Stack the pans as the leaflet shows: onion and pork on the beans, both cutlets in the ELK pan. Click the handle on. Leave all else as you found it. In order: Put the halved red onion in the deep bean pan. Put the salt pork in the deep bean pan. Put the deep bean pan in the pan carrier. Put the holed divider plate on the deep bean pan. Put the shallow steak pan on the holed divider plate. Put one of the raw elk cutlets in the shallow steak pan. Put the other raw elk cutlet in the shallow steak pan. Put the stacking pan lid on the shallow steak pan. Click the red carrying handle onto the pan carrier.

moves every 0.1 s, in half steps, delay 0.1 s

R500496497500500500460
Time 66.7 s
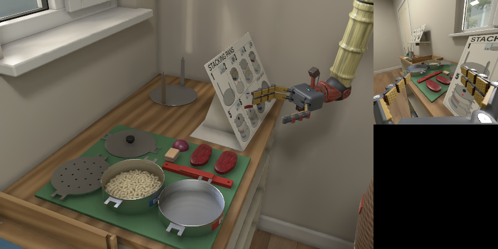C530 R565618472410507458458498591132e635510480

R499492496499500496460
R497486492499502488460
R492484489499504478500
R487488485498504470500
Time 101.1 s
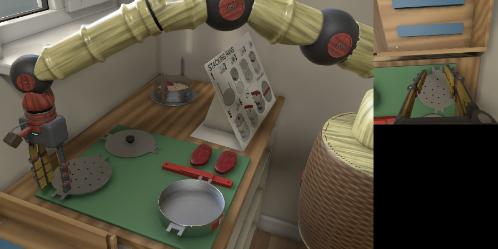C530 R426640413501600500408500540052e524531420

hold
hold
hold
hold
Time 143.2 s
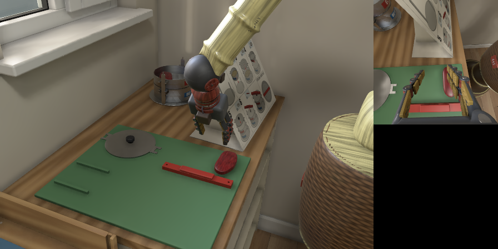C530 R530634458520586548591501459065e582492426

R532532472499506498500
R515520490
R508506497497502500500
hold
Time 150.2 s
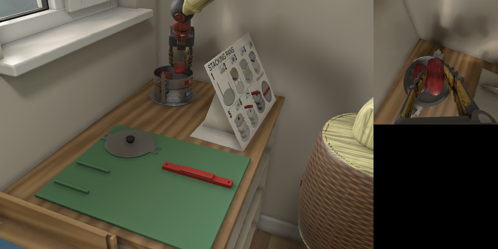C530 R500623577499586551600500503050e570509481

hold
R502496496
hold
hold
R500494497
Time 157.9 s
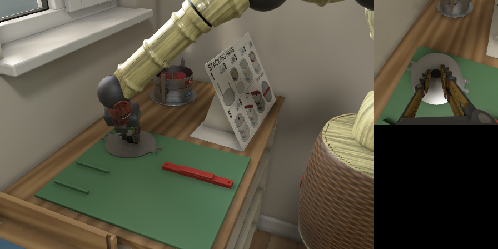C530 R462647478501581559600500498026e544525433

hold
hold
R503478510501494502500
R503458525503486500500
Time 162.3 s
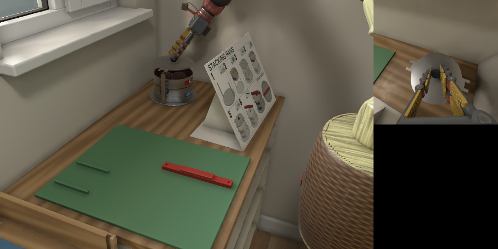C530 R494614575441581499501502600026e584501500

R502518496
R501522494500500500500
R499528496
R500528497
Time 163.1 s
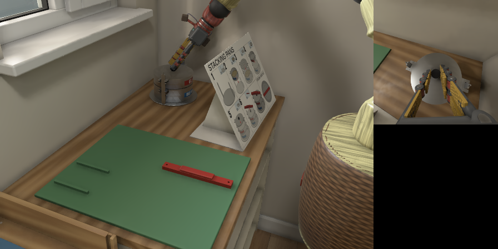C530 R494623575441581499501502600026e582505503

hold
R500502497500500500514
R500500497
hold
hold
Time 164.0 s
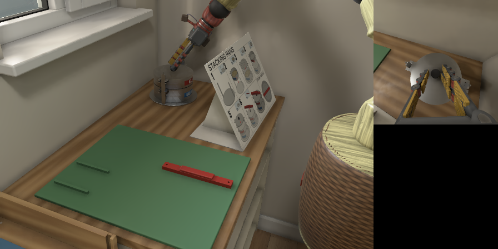C530 R494624575441581499501502600039e582506503

R498454487
R488430469502502499500
R479428446500506497500
R464442425500506497500
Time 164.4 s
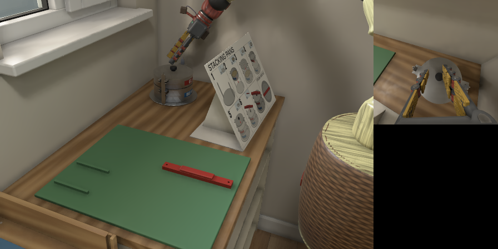C530 R492614571441581501503501600040e583500499

R455470409500506500500
R451490403498506501500
R452496404498506501500
R452498404501506502500
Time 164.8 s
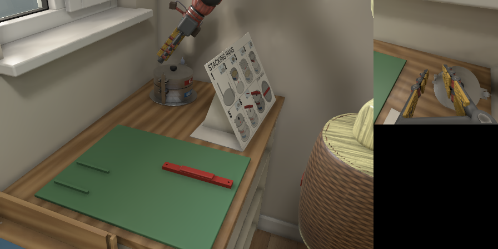C530 R481608550442581504509502600040e580490484

R454498400501506502500
R456498399500506503500
R459500401500506503500
R467502398500506503500
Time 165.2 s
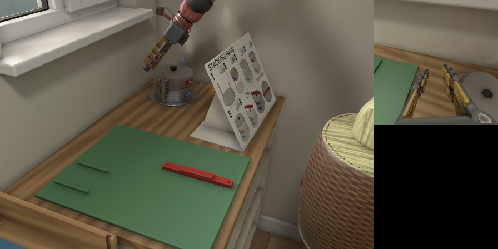C530 R472609531441580507513501599040e577487475

R474500398500506503500
R486502394498506501500
R498502394500506503500
R511506394500506503500
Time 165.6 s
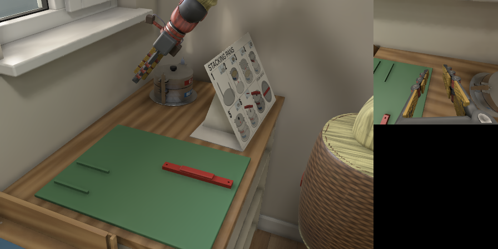C530 R467610506440579511519501598040e577483459

R522506396500506500500
R536506401500506500500
R545508404498506501500
R556508409497506500500
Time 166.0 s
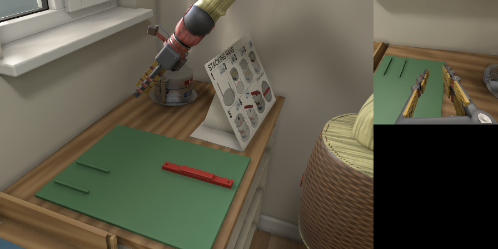C530 R473612486441579514524500597040e581481450

R565508415498506497500
R571512420498506497500
R573512424498506494500
R576512424497506492500
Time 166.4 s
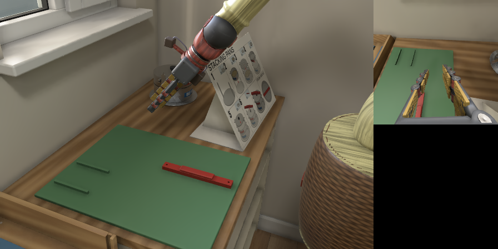C530 R486614468442580517529500596040e594481439

R576516427496506491500
R576524427496504488500
R572530429495506486500
R570546433492506486500
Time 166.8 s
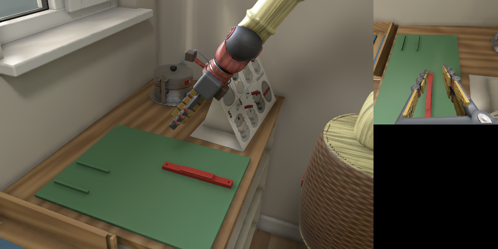C530 R502618452449584518533500594040e602477432

R562560439494506487500
R548574454495506489500
R534580469496506491500
R520566483e462538495
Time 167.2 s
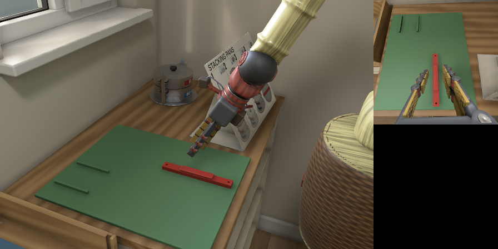C530 R514632440457589518538500592040e601480428

R511544495498502497500
R504520499
R503504500
hold
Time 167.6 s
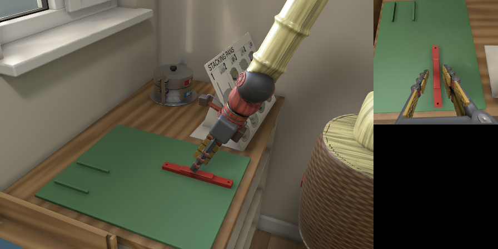C530 R516641439460590518540500592040e595487428

hold
hold
hold
hold
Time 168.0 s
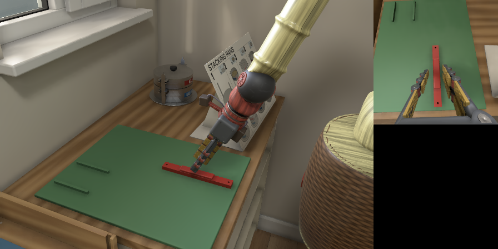C530 R516641439460590517539500592040e595487428

hold
R505498504
R505498507
hold
hold
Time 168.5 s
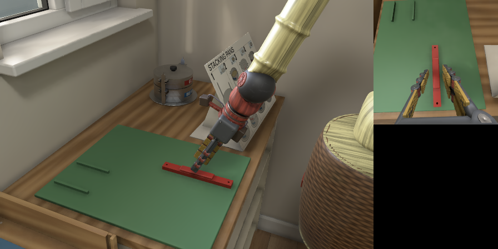C530 R516641439460590517539500592040e595487428

R500516503
R496532505500500500460
R499532506
R501522502
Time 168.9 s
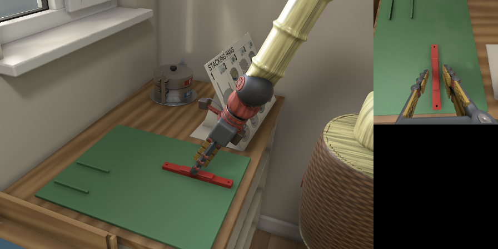C530 R515645440460590517539500592040e593491428

R504510499
hold
hold
hold
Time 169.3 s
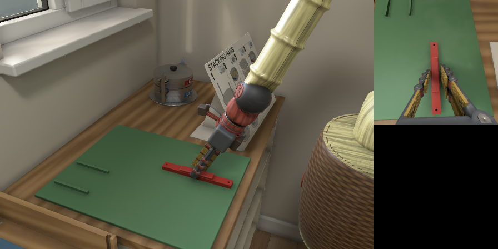C530 R515648440460590517539500592026e593494428

hold
hold
hold
hold
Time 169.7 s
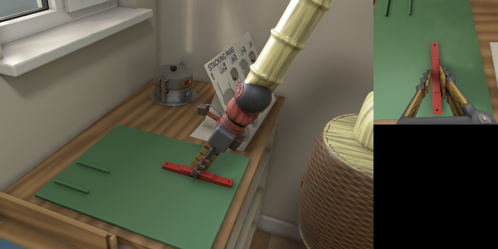C530 R515648440460590517539500592023e593494428

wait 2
R499476506500504500500
R495456513500508500500
R479444537500518500500
R464444560500526500500
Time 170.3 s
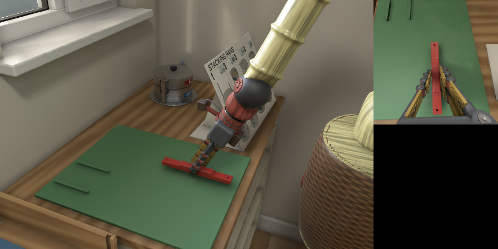C530 R514643442460590519543500590023e591487429

R451448576500530500500
R449456583500530500500
R448458586500532500500
R448458586501532502500
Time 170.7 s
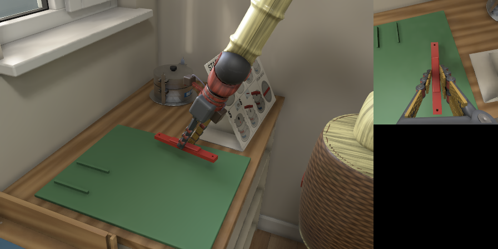C530 R505634456465590525559500580023e583480433

R450456585503532500500
R452456585503530500500
R454458587501530502500
R456460590501532502500
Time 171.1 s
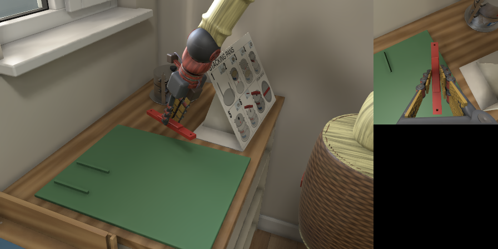C530 R492624477473590534578500562023e572478441

R462460595501532502500
R468462596501530502500
R476464598503530500500
R483466600503530500500
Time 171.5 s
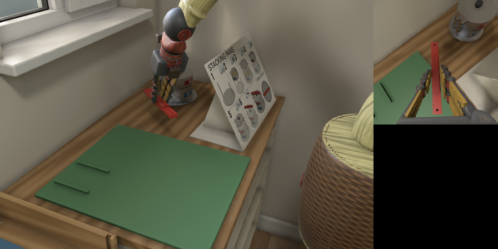C530 R484618494480590538589500545023e569479447

R491468605501530502500
R498472604501530502500
R505474604503530500500
R512478604503532500500
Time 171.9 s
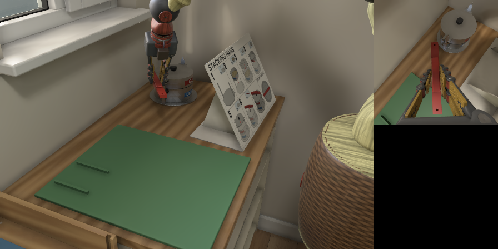C530 R481612517490590541597500523023e565483456

R518480605503532500500
R525484605503530500500
R530486604501530502500
R530484604501530502500
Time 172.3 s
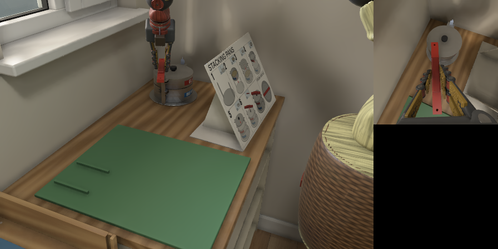C530 R484609539500590543600500500023e563489466

R528486602502530499500
R529490600502530499500
R527504596503530500500
R526520585503528500500
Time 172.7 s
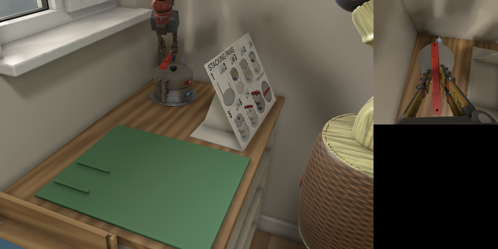C530 R490607562510590542597499477023e561497478

R517530552503520500500
R508530521503512500500
R504516502503506500500
R502504496
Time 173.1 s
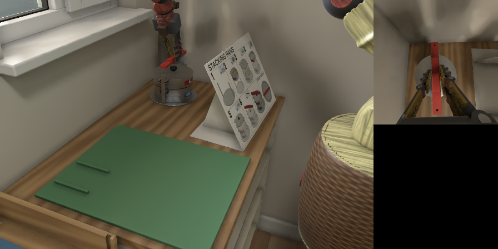C530 R493613575517590540592500462023e558506486

hold
hold
hold
hold
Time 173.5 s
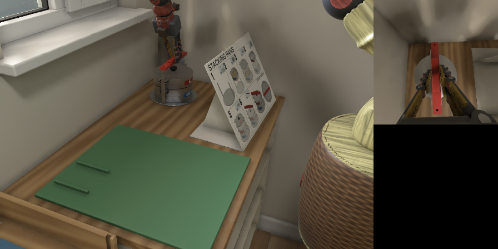C530 R493614574517590541592500461023e557507486

hold
R502496496
hold
hold
R500496497
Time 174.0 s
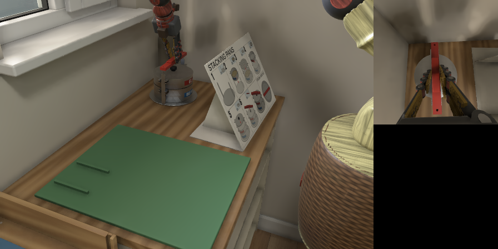C530 R493614574517590541592500461023e557507486

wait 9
R502498499
R499502498
R499504498
R502506499
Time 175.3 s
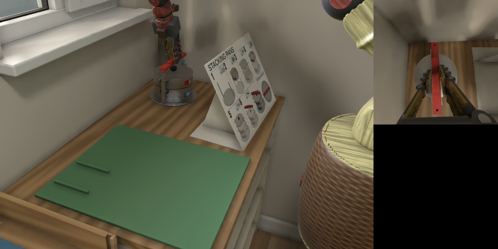C530 R493615574517590540592500461023e557508486

R503506498
R503506498
R502506499
R502506499
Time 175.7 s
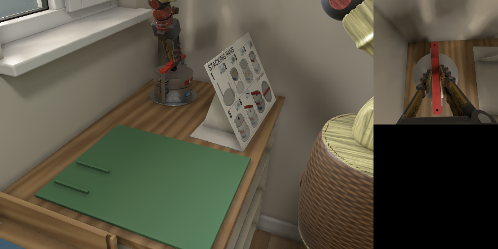C530 R493617574517590540592500461023e557508486

R502508499
R502508499
R502512499
R502518499
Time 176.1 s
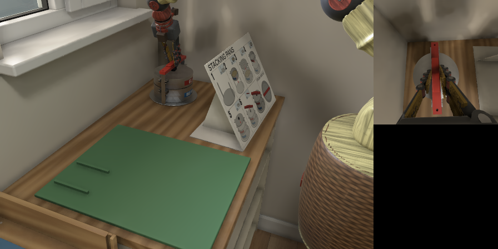C530 R493618574518590540592500461023e556510487

R502522499
R502528499
R502532499
R500498500500500500500
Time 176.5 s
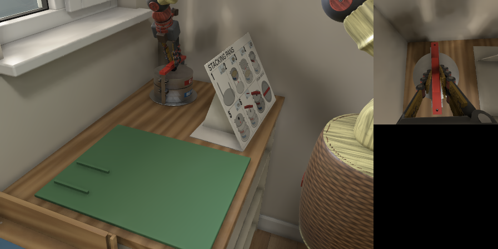C530 R493618574518589541592500461023e555511487

R502498499
hold
hold
hold
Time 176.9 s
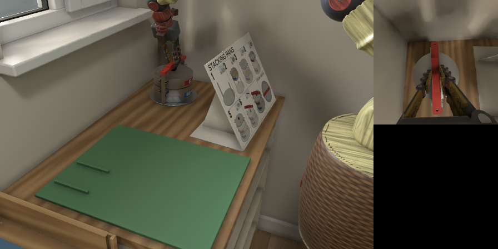C530 R493618574518590541592500461023e556510487

hold
R502494499500500503500
R502490499
hold
hold
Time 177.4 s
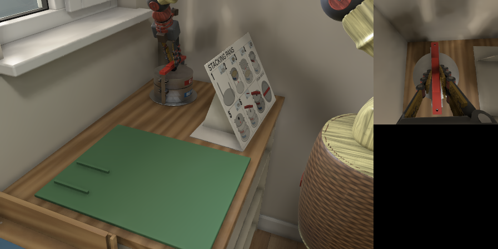C530 R493618574518590541592500461023e556509487

hold
R502492499500502503517
hold
R502494499
hold
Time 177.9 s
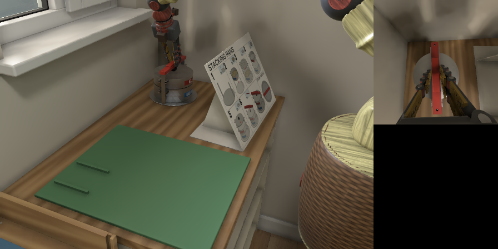C530 R493618574517590541592500461026e556509487

R503500498500500500500
R503496498500500500524
R501478494
R500456490
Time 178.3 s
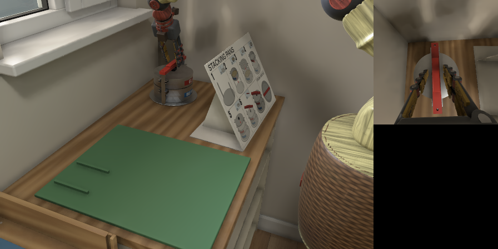C530 R493617574517590540592501460046e556509487

R500436486
R497426482
R493414476
R490412473
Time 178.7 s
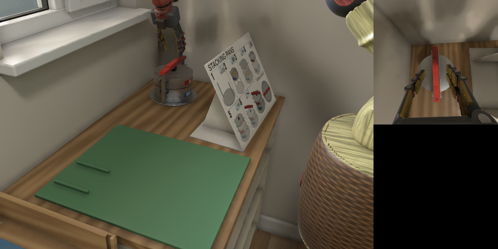C530 R492604571516590541592501461060e559503483

R494426477
R498448484
R500472493
R500490497
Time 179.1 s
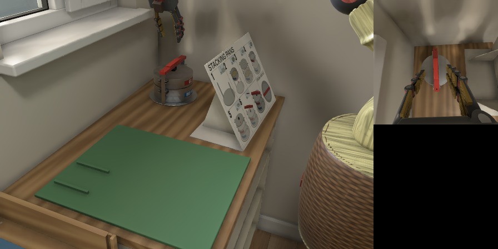C530 R490590567517590541592501461060e561497479

hold
hold
hold
hold
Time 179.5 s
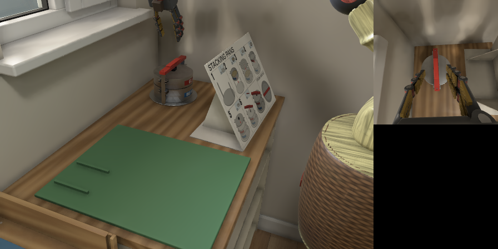C530 R490590567517590540592501460060e561497479

R504496499
hold
hold
hold
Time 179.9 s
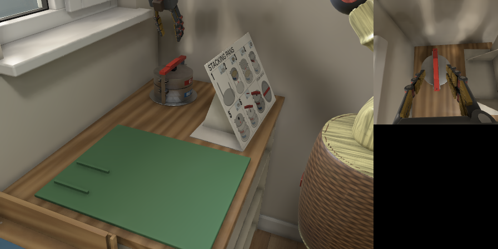C530 R490590567517590540592501460060e561497479

hold
hold
hold
hold
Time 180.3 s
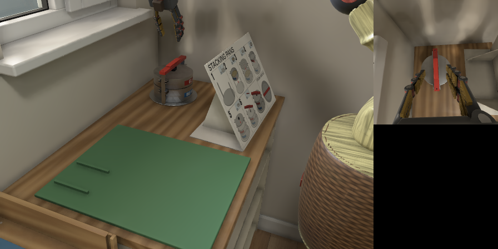C530 R490590567517590540592501460060e561497479

done
